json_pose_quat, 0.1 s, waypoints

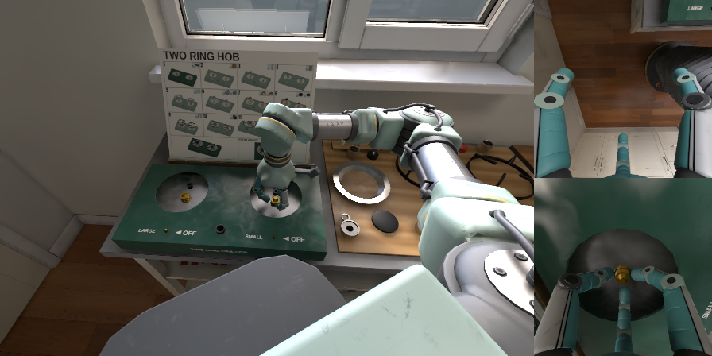R 424 -215 46, 0 0 -100, -47 88 0, 28, tips 0 -24 146, 19 11 145, -16 13 145. L 419 370 286, 0 0 -100, 0 -100 0, 142, tips 0 82 147, 71 -41 147, -71 -41 147. Base. Head -25 49. Camera 96 -33 559, 59 -28 -75, -43 -90 0
{"right": {"position": [0.424, -0.215, 0.046], "rotation": [0.000, 0.241, -0.970, 0.000], "gripper": 0.028, "thumb": [0.000, -0.024, 0.146], "index": [0.019, 0.011, 0.145], "middle": [-0.016, 0.013, 0.145]}, "left": {"position": [0.419, 0.370, 0.286], "rotation": [0.000, 1.000, 0.000, -0.001], "gripper": 0.142, "thumb": [0.000, 0.082, 0.147], "index": [0.071, -0.041, 0.147], "middle": [-0.071, -0.041, 0.147]}, "base": [0.000, 0.000, 0.000], "head": [-0.443, 0.849]}

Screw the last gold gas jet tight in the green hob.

{"right": {"position": [0.424, -0.215, 0.041], "rotation": [0.001, 0.654, -0.756, 0.001], "gripper": 0.031, "index": [0.020, 0.012, 0.147], "middle": [-0.020, 0.012, 0.146]}, "left": {"position": [0.419, 0.370, 0.285], "rotation": [0.000, 1.000, 0.000, 0.000]}, "head": [-0.435, 0.849]}
